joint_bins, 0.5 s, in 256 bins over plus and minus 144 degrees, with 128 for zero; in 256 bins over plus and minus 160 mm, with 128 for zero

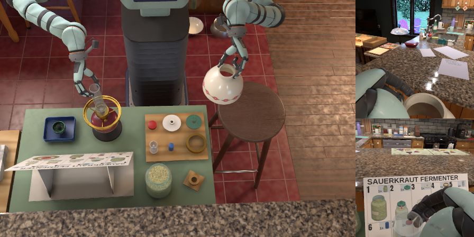R joints 60 86 -49 125 68 -65 133, 525 -246 326, 36 55 -75, 84 -54 0, 31, tips 13 17 104, 18 61 105, 4 61 105. L joints 67 62 -22 115 87 -113 145, 560 223 466, 50 -52 -70, -72 -69 0, 34, tips 13 -7 105, 13 -68 105, 5 -38 52. Torso joints 267. Base. Camera 1219 -41 1432, -45 7 -89, 8 100 4

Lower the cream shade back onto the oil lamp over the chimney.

128 128 128 128 128 128 128 52 127 120 131 128 134 130 128 131 129 128 128 128 128 128 128 128 57 128 128 128 128 128 128 128 128 128 128 128 128 128
